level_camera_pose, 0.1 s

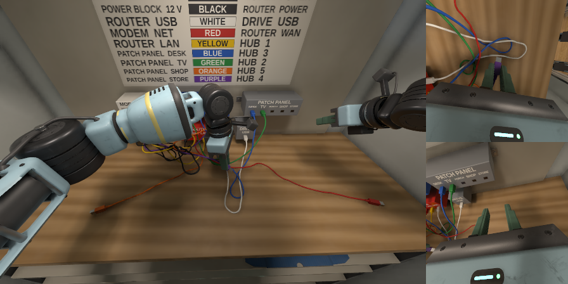R 350 252 398, -8 64 77, 100 1 9, 34. L 40 362 324, 17 98 -6, -27 -1 -96, 14. Base. Head 0 40. Camera 475, 0 64 76, 100 0 0
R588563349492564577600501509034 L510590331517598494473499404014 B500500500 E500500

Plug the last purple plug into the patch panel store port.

L510590331517598494473499404000
